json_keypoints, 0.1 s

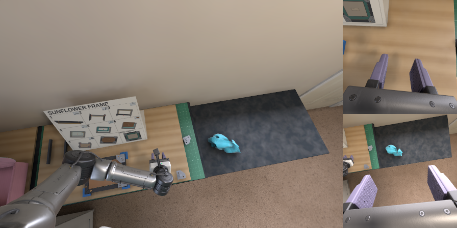R 277 -401 674, 52 12 -85, 34 -94 8, 94. L 292 93 103, 63 31 -72, 27 -95 -16, 42. Base. Head 10 68. Camera 216 10 933, 36 6 -93, 17 -99 0
{"right": {"points": [214.4, -415.3, 775.3, 257.4, -348.0, 669.1, 296.5, -454.7, 678.6]}, "left": {"points": [216.4, 56.1, 188.8, 300.1, 63.1, 97.6, 283.1, 122.2, 107.8]}, "base": [0.0, 0.0, 0.000], "head": [0.173, 1.194]}

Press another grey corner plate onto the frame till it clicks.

{"right": {"points": [214.4, -415.4, 775.2, 257.3, -348.1, 669.1, 296.5, -454.7, 678.4]}, "left": {"points": [256.0, 15.0, 182.9, 338.0, 14.3, 89.9, 329.6, 74.7, 102.9]}, "head": [0.170, 1.193]}
